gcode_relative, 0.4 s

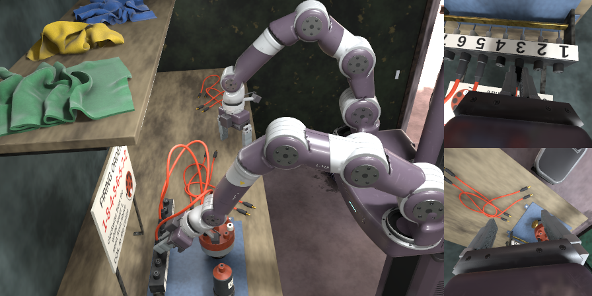R 431 -261 1104, 0 0 -100, -64 77 0, 93. L 675 46 989, 72 -16 -68, 22 98 0, 14. Base. Camera 507 778 1831, -2 -81 -58, -100 7 -6

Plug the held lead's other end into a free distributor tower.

T1 G91 G1 X-1.0 Y0.0 Z0.4
T2 G91 G1 X-1.1 Y0.2 Z1.2 A-0.1 B-0.1 C-0.1 S28.6
